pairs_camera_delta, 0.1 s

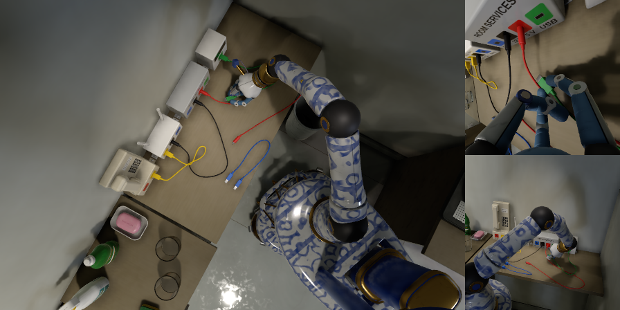R -7 -209 1354, -62 27 74, 73 -15 67, 24, tips 0 29 102, 14 7 148, -13 7 147. Base. Camera 1360, -1 -11 -99

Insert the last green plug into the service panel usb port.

position x=-10 y=+20 z=-16 rotation rx=+0.2 ry=+0.7 rz=-0.4 grip=-15 thumb thumb_x=+0 thumb_y=+0 thumb_z=+1 index index_x=-11 index_y=+0 index_z=-4 middle middle_x=+11 middle_y=-1 middle_z=-4 | base forward=+0 left=+0 turn_left=+0.0
